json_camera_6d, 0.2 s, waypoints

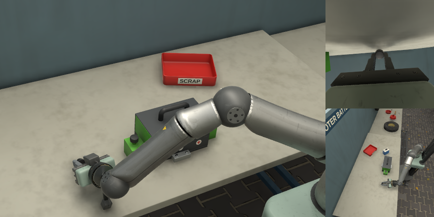R -242 159 1453, -53 -16 83, -83 31 -47, 24. Camera 1918, 6 -78 -63
{"arm": {"position": [-0.242, 0.159, 1.453], "rotation": [0.180, 0.937, 0.299, -0.827, 0.309, -0.470], "gripper": 0.024}}

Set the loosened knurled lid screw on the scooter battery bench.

{"arm": {"position": [-0.241, 0.161, 1.456], "rotation": [0.182, 0.937, 0.297, -0.828, 0.309, -0.468], "gripper": 0.000}}
